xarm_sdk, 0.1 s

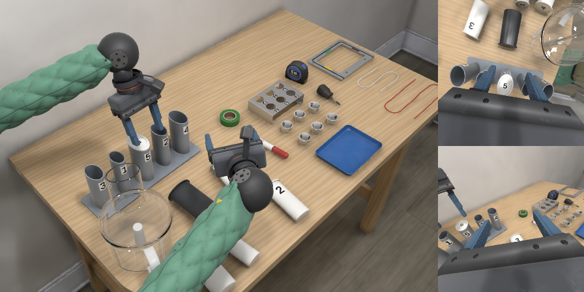R 922 -150 220, 60 77 -22, 80 -60 9, 90. L 818 21 195, -1 -29 -96, -100 5 -1, 63. Camera 316 -646 982, 53 46 -71, 66 -75 0
right.set_servo_cartesian([922.1, -149.9, 219.6, 157.7, -76.1, 74.7])
right.set_gripper_position(693)
left.set_servo_cartesian([818.4, 21.3, 195.0, -179.5, -17.0, -93.1])
left.set_gripper_position(488)

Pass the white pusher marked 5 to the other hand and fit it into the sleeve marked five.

finish()
